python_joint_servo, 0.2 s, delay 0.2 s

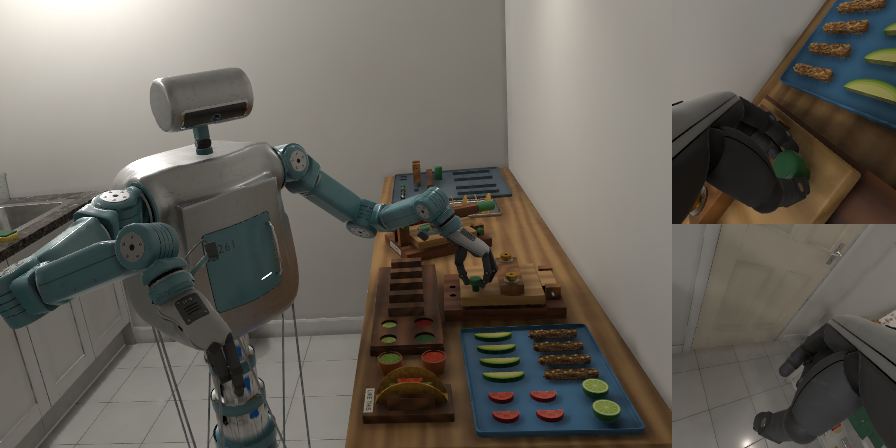R joints 79 63 -58 95 -115 76 -134, 563 -374 276, 3 16 -99, 97 -25 -1, 29, tips 15 17 124, 15 77 125, 6 43 74. L joints 16 44 -2 107 28 -81 30, 487 425 91, 0 0 -100, -95 -32 0, 25, tips 15 -27 124, 24 -66 126, 6 -68 125. Torso joints 368. Base. Camera 1216 -787 734, -67 68 -31, 73 67 -11
right.servo_j([1.386, 1.101, -1.014, 1.659, -1.998, 1.327, -2.337])
right.gripper.move(0.029)
right.move_thumb(0.015, 0.017, 0.124)
right.move_index(0.015, 0.077, 0.125)
right.move_middle(0.006, 0.043, 0.074)
left.servo_j([0.283, 0.761, -0.029, 1.869, 0.490, -1.408, 0.526])
left.gripper.move(0.025)
left.move_thumb(0.015, -0.027, 0.124)
left.move_index(0.024, -0.066, 0.126)
left.move_middle(0.006, -0.068, 0.125)
torso.move(0.368)
base.move(0.000, 0.000, 0.000)

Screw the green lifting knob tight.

right.servo_j([1.387, 1.100, -1.015, 1.658, -2.000, 1.328, -2.337])
right.gripper.move(0.028)
left.servo_j([0.394, 0.936, -0.098, 1.540, 1.277, -1.233, -0.565])
left.gripper.move(0.010)
left.move_thumb(0.016, -0.036, 0.121)
left.move_index(0.023, -0.060, 0.124)
left.move_middle(0.006, -0.063, 0.123)
